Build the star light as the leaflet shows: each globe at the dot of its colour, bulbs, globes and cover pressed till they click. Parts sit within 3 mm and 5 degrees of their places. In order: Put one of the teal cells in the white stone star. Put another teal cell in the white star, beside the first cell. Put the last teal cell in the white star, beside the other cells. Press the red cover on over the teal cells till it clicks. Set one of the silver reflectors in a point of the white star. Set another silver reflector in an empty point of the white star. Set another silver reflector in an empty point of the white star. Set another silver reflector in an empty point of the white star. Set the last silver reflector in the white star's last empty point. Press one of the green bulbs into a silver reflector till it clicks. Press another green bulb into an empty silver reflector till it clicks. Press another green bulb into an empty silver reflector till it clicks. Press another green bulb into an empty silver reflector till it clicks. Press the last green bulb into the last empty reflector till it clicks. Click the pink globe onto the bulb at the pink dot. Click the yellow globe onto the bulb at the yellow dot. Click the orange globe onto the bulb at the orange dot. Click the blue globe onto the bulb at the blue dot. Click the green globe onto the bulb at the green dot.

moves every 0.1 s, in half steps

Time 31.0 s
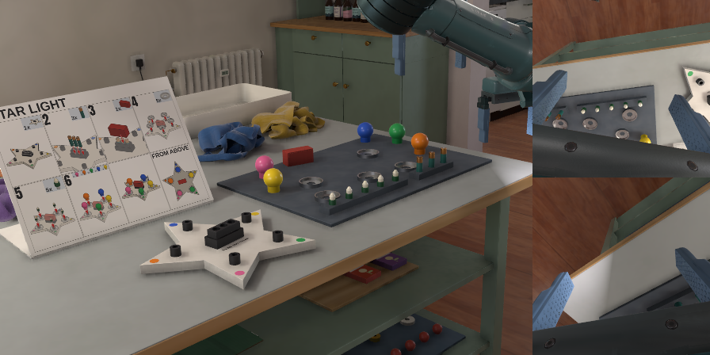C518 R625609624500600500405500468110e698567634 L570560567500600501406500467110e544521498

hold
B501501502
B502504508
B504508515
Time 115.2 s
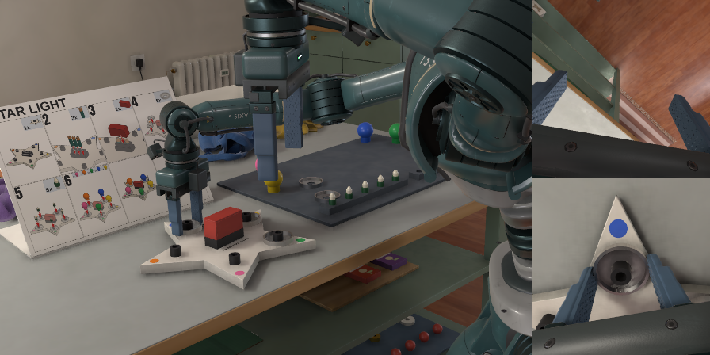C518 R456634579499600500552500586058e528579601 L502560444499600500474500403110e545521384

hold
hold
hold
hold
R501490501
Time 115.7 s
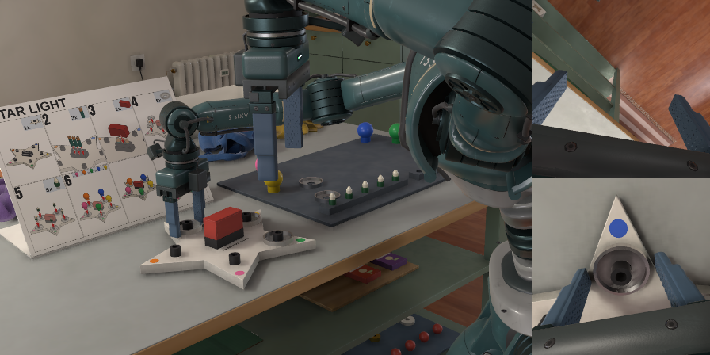C518 R456634579500600500552500586069e528579600 L502560444499600500474500403110e545521384

R501468501
R506442508
R518424519
R537430539
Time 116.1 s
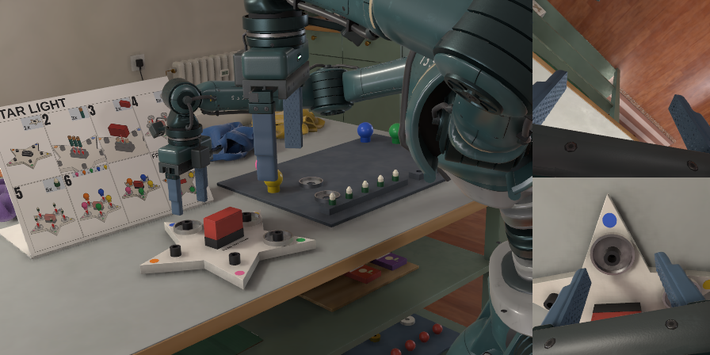C518 R459621582499600500552500586070e529575604 L502560444499600500474500403110e545521384

R557450559
R572476573
R579492579
R579500582
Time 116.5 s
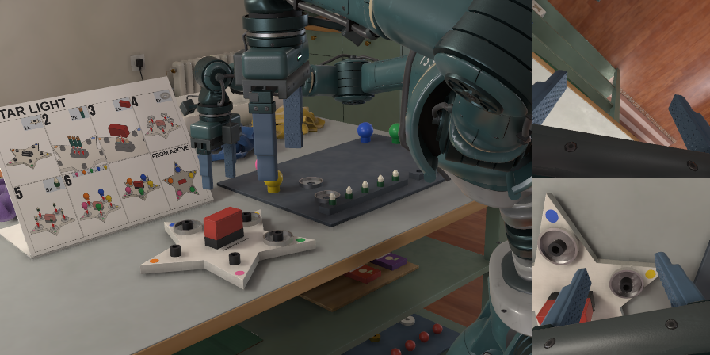C518 R472617595499600500552500586070e542574619 L502560444500600501474500403110e545521384

R579500582
R578502581
R579502579
R578500581
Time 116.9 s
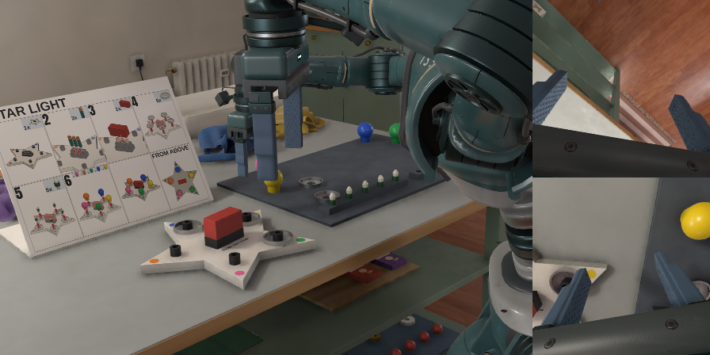C518 R491617614499600500552500586070e561573631 L502560444499600501474500403110e545521384

R578500581
R579500582
R579500582
R576504580
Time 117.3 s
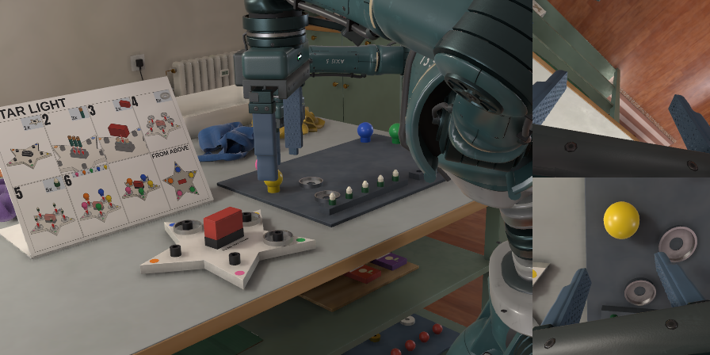C518 R508617632499600500552500586070e580568638 L502560444499600501474500403110e545521384

R573506577
R561512563
R543518544
R525520526
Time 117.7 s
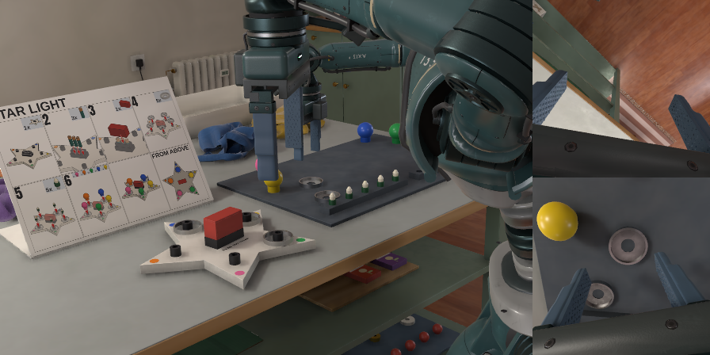C518 R519620644499600500552500586070e594563639 L502560444499600500474500403110e545521384

R512516514
R504510504
hold
hold
hold
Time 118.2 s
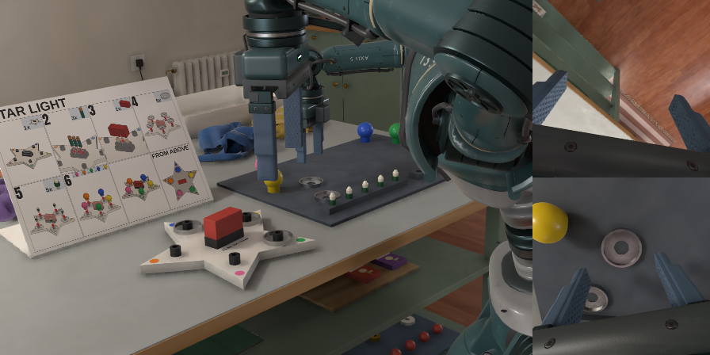C518 R520621645499600500552500586070e595563639 L502560444499600500474500403110e545521384

R500518500
R500536500
R500552500
R500556500
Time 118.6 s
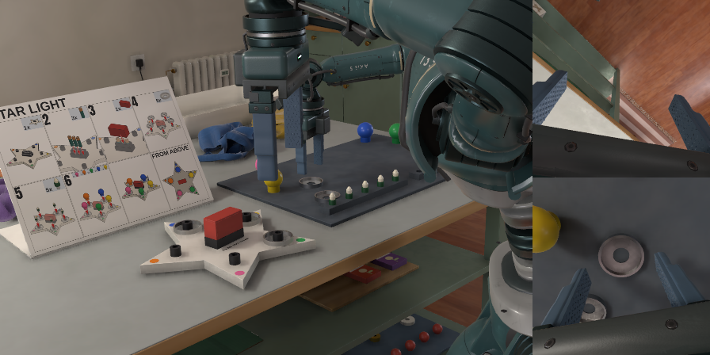C518 R520628645500600500552500586070e595564639 L502560444499600500474500403110e545521384

R501550499
R501538499
R501524501
R500514500
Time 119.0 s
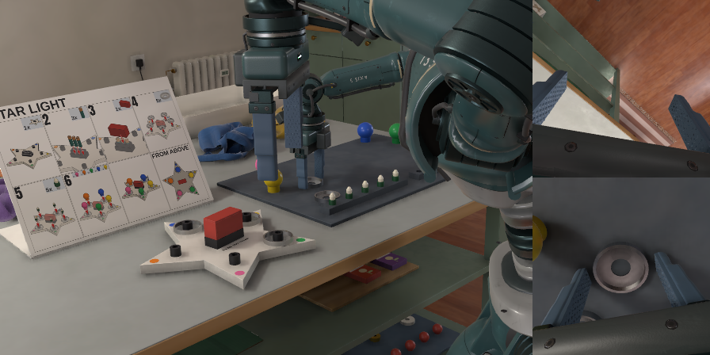C518 R520637645500600500552500586070e594566639 L502560444499600500474500403110e545521384

R500506500
hold
hold
R500500500499500499460
R500500500499500499460
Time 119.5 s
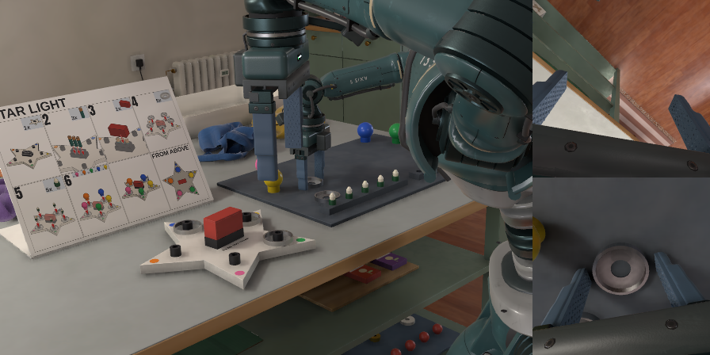C518 R520637645500600500552500586069e594567639 L502560444499600500474500403110e545521384

R499500499500500500460
R500500500500500500460
R500500500500500500490
R500500500500502500490
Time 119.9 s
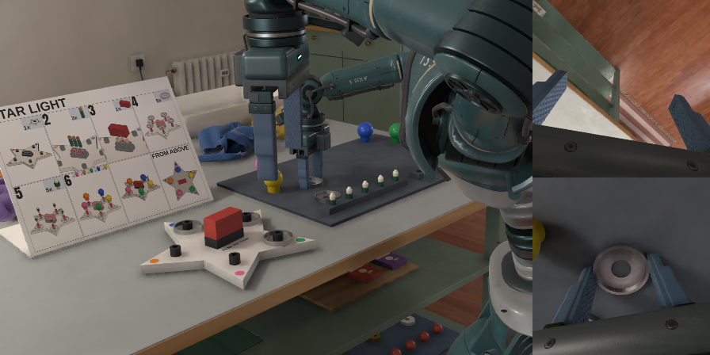C518 R520637645500600500552500586055e594567639 L502560444499600500474500403110e545521384

R500488500501500501490
R500468500
R498442496501500501500
R494422489502502504500
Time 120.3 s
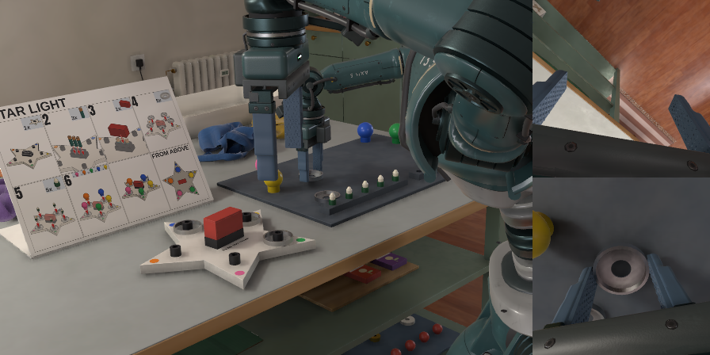C518 R520631644499600501552500585055e595565639 L502560444499600500474500403110e545521384

R486420468502500504500
R478434440502500504500
R470458417503500506500
R465480404503500506500e463512499
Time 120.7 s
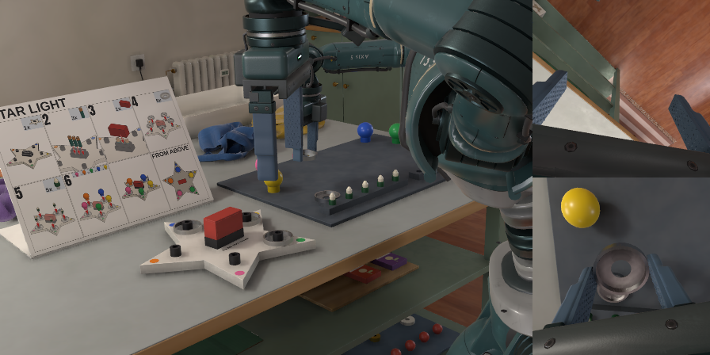C518 R516617633495600503552500585055e593564639 L502560444499600500474500403110e545521384

R464494400502500504500e449516497
R463500397502500504500e442526493
R463500397503500506500e433530488
R463500397503500506500
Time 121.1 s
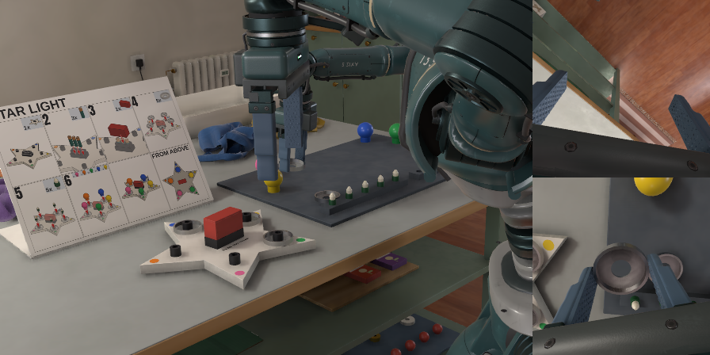C518 R509616614492600505552500585055e581569638 L502560444499600500474500403110e545521384

R463500397503500506500
R463500397503498506500
R463500397502498504500
R463500397502500504500
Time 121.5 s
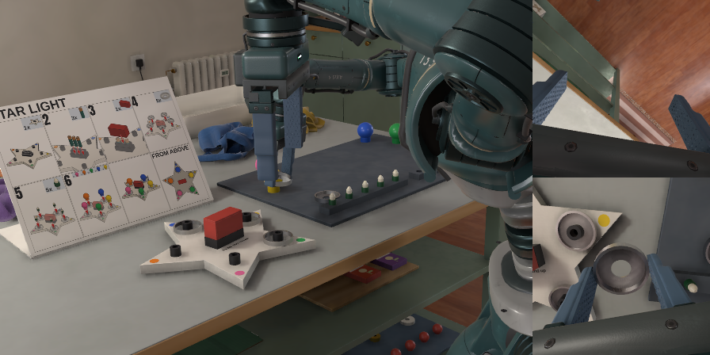C518 R501616592488599507552500586055e564575632 L502560444499600500474500403110e545521384

R462498399503500506500
R463498397503500506500e414512446
R463500397503500506500e415492445
R465500398503500506500e418486439
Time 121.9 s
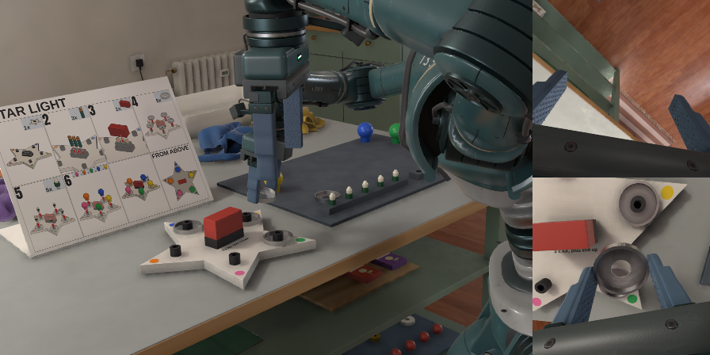C518 R492616568485598510552499585055e545577621 L502560444499600500474500403110e545521384

R465500398502500507500e422478435
R465502398502500507500e427480429
R465510404e436496421
R470526417502500504500
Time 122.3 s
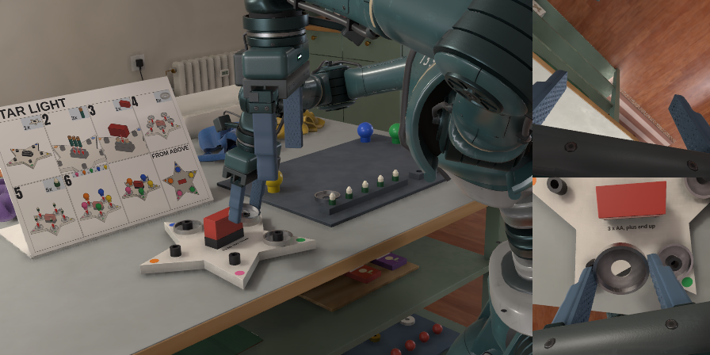C518 R485617546481597512552500585055e530574605 L502560444499600500474500403110e545521384

R478538440502500504500
R487540467502498504500
R495534488
R500524497
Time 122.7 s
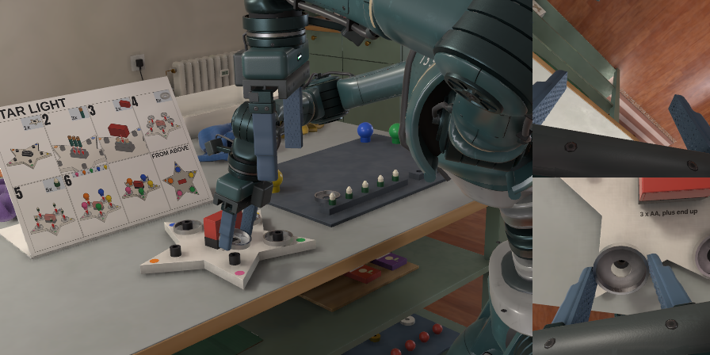C518 R481625538479597514552499586055e526578597 L502560444499600500474500403110e545521384

R500514500
R500508500
R500506500
hold
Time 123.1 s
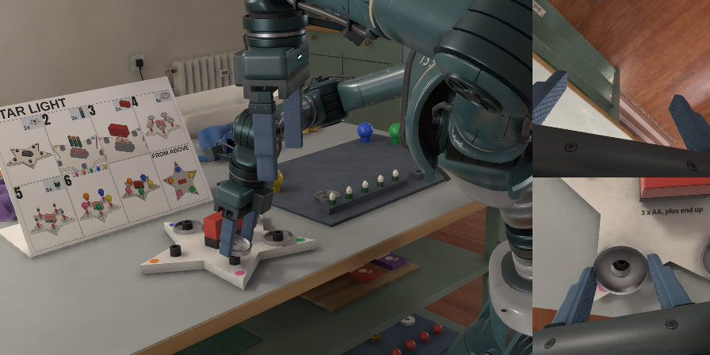C518 R481627538478597513552500586055e526579597 L502560444499600500474500403110e545521384

hold
hold
R500506500
R500514500
R500516500
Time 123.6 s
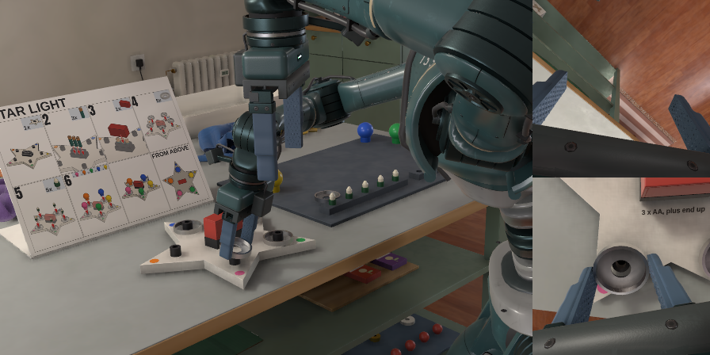C518 R481628538479597513552500586055e527580597 L502560444499600500474500403110e545521384

R500510500
R500506500
R499506501
R496504502
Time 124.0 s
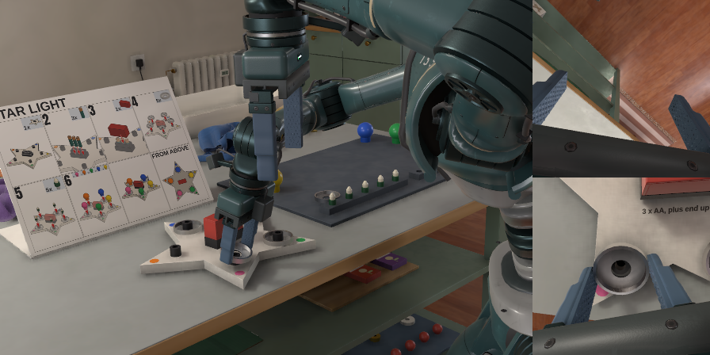C518 R481630538479597513552500586055e527581597 L502560444499600500474500403110e545521384

R496502502
R494500503
R494500503
R497502503495502493500
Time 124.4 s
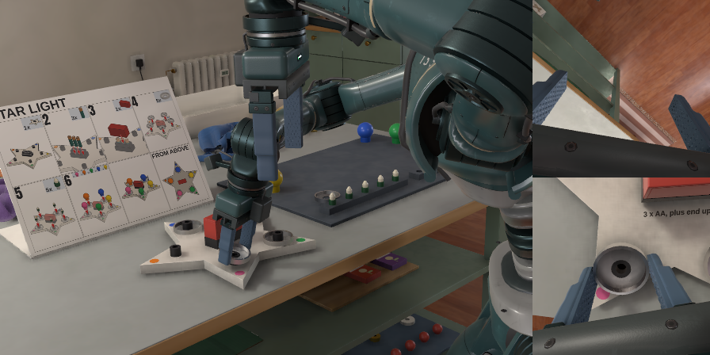C518 R481631538479597513552500586055e527581597 L502560444499600500474500403110e545521384

R497502503491502486500
R499504501489500482500
R500506500488500481500
R500510500489500482500
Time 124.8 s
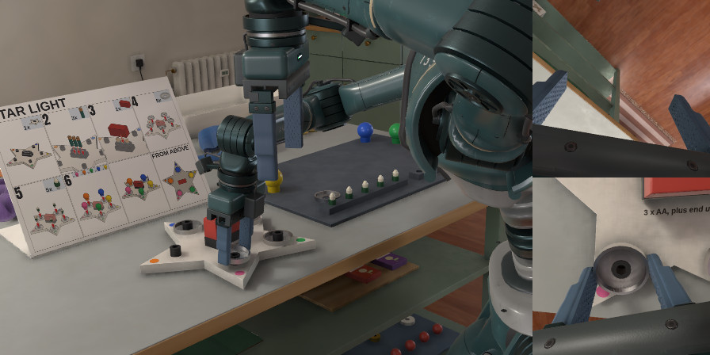C518 R481631538491599505552500585055e527581597 L502560444499600500474500403110e545521384

R500510500491500483500
R500510500492500488500
R500510500495500493500
R500508500
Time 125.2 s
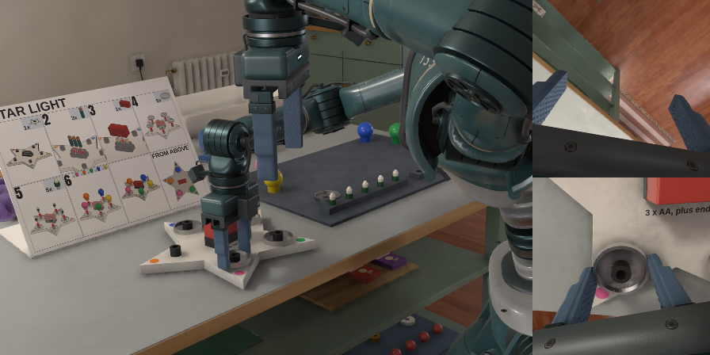C518 R481634538500600500552500585055e527583597 L502560444499600500474500403110e545521384

R500506500
R500504500
hold
hold
R500502500499500499515
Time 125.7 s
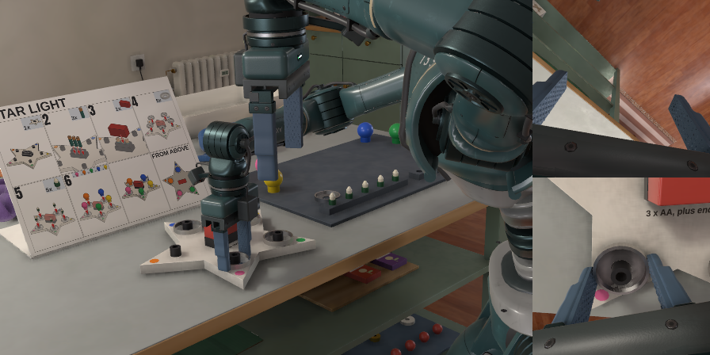C518 R481634538500600500552500585055e527583597 L502560444499600500474500403110e545521384

hold
hold
hold
hold
hold
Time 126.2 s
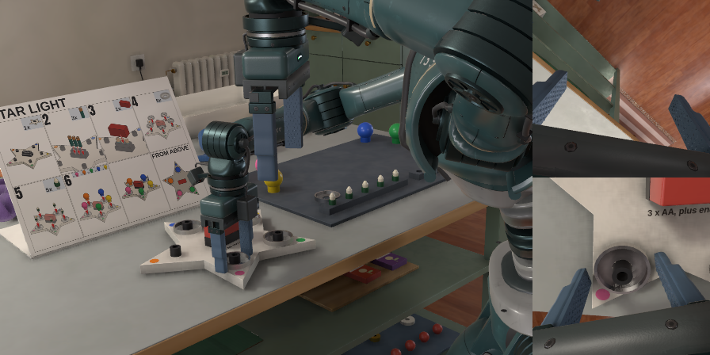C518 R481634538501600499552500585069e527583596 L502560444499600500474500403110e545521384

R501490501
R503468503
R505442510
R513422525
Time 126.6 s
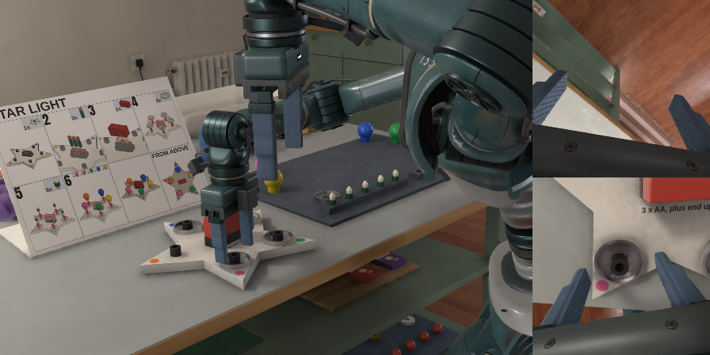C518 R481630538501600499552500585070e527580598 L502560444499600500474500403110e545521384

R527428548
R542450576
R553476594
R556492599
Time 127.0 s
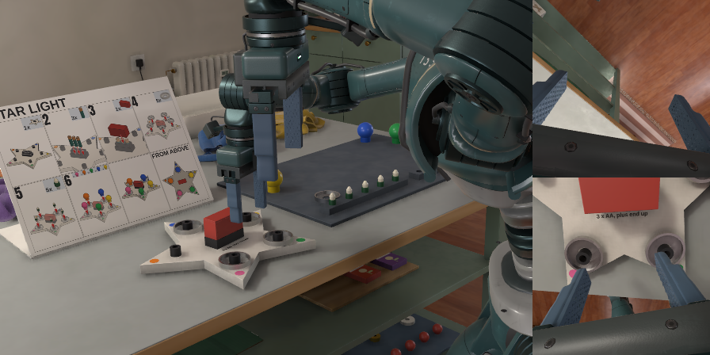C518 R489617553500600499552501585070e535576611 L502560444499600501474500403110e545521384

R558500600
R556500602503500500500
R558500603
R558502600
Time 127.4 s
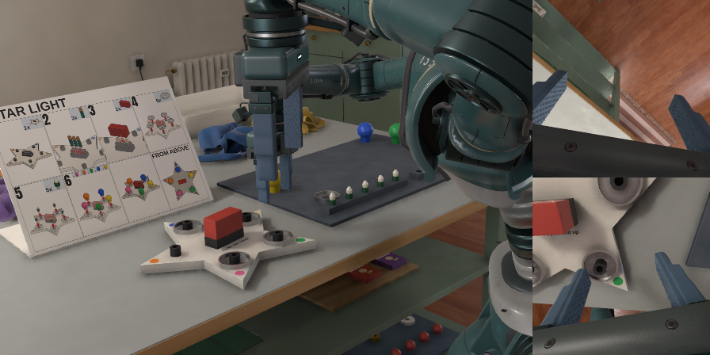C518 R501616575500600500552500585070e553574627 L502560444499600501474500403110e545521384

R558502600
R556500599
R556500602
R558502600
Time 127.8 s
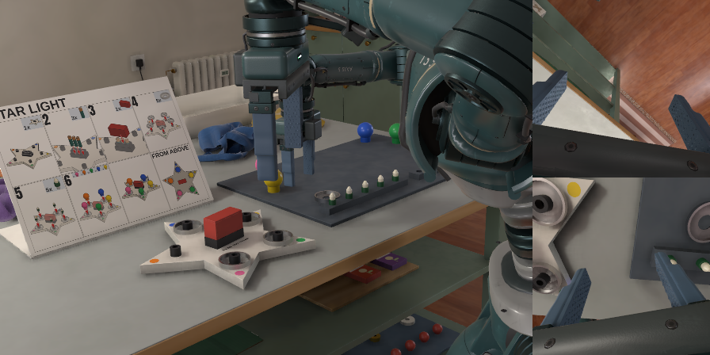C518 R512616593500600500552500585070e576569637 L502560444499600501474500403110e545521384

R556502599
R554506595
R545512581
R533520559
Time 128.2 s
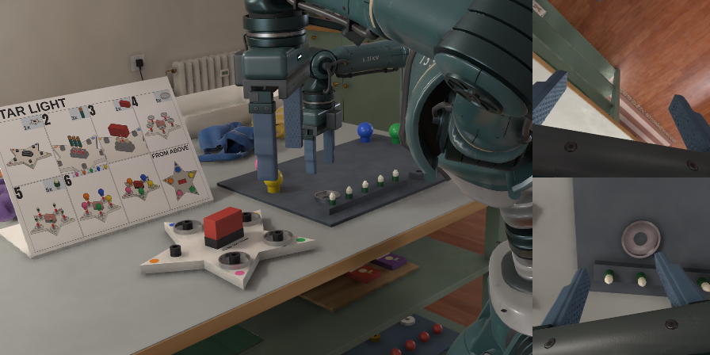C518 R525618615500600500552500585070e596561639 L502560444499600501474500403110e545521384

R517520534
R508516515
R502510504
hold
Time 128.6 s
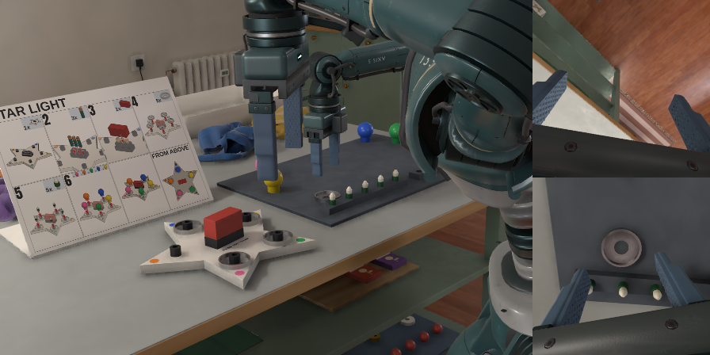C518 R527621620500600500552500585070e599560639 L502560444499600500474500403110e545521384

R500502500
hold
hold
R500516500
R500536500
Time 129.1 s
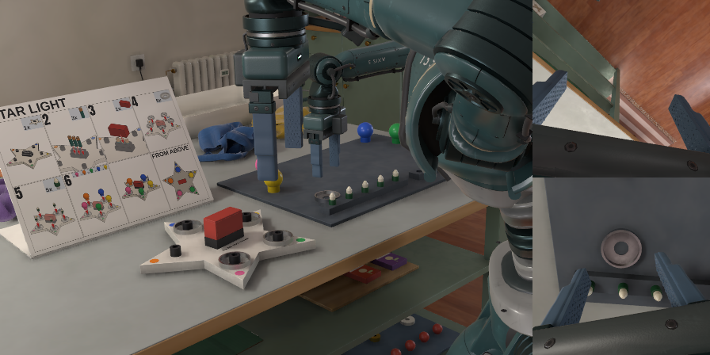C518 R527622620500600500552500585070e599560639 L502560444499600500474500403110e545521384

R501552499
R501556499
R501550499
R500538500
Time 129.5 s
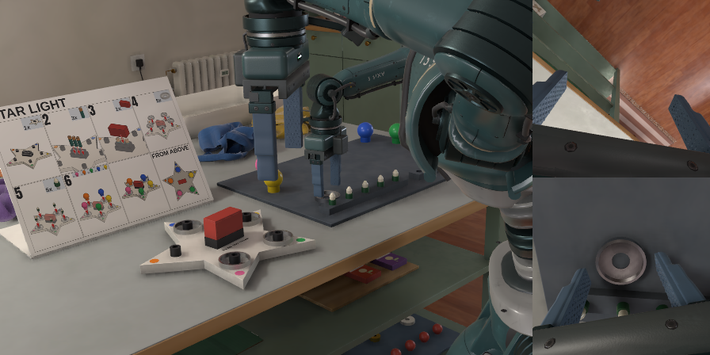C518 R528634620501600500552500585070e598562639 L502560444499600500474500403110e545521384

R500524500
R500512500
R500504500
hold
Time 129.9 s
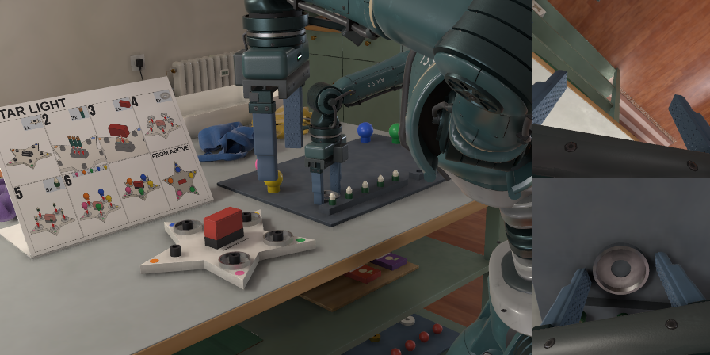C518 R528637620500600500552500585070e597563639 L502560444499600500474500403110e545521384

hold
R500500500499500501460
R500500500499500501460
R500500500500500500460
